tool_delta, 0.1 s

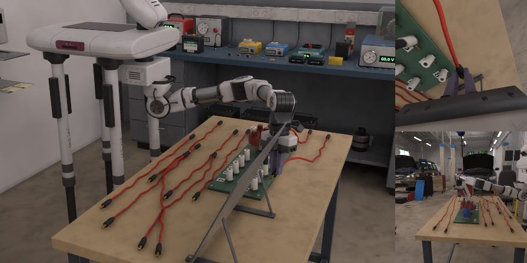R 256 645 1358, -4 99 -11, 71 -5 -70, 14. Base. Camera 1566, 0 35 94, 100 0 0

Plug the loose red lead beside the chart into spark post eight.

R500471475503515514486 B500500500
